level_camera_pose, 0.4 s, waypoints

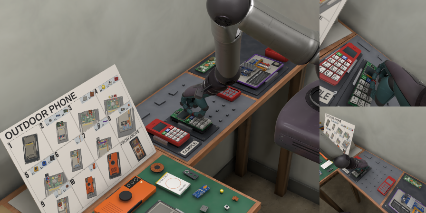R 87 1038 1400, 0 100 0, -75 0 66, 0, tips 17 36 106, 18 57 107, 7 45 64, -10 42 58, -21 41 52. Base. Camera 1071, -1 58 81, 100 2 0
R522759600500600500425500566000t500500500i500500500m500500500r500500500l500500500 B500500500

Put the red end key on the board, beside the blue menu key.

R522760600500600500425500566000t500502499i500497499r500499501
